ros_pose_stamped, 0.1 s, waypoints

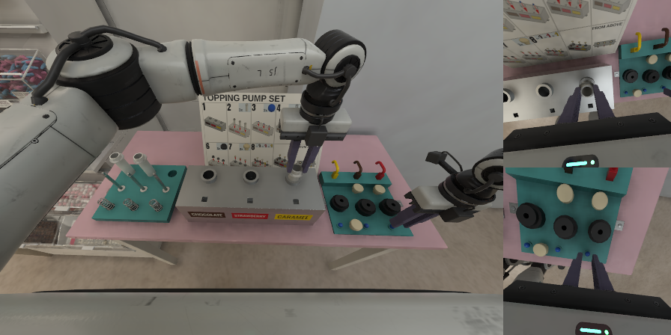R 320 -436 30, 0 0 -100, -2 -100 0, 23. L 425 -123 158, 0 0 -100, -3 -100 0, 30. Base. Head 0 52. Camera 145 0 515, 61 0 -79, 0 -100 0
right_pose: {position: {x: 0.3196, y: -0.4359, z: 0.0299}, orientation: {x: -1.000, y: 0.012, z: 0.001, w: 0.001}}
right_gripper: {position: 0.0230}
left_pose: {position: {x: 0.4245, y: -0.1227, z: 0.1584}, orientation: {x: -1.000, y: 0.013, z: -0.001, w: 0.002}}
left_gripper: {position: 0.0299}
base: {forward: 0.0000, left: 0.0000, turn_left: 0.000}
head: {pan: 0.001, tilt: 0.909}

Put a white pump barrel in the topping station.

right_pose: {position: {x: 0.3194, y: -0.4358, z: 0.0303}, orientation: {x: -1.000, y: 0.012, z: 0.001, w: 0.001}}
left_pose: {position: {x: 0.4245, y: -0.1226, z: 0.1364}, orientation: {x: -1.000, y: 0.013, z: -0.003, w: -0.003}}
left_gripper: {position: 0.0200}
base: {forward: -0.0007, left: 0.0001, turn_left: 0.000}
head: {pan: 0.016, tilt: 0.905}
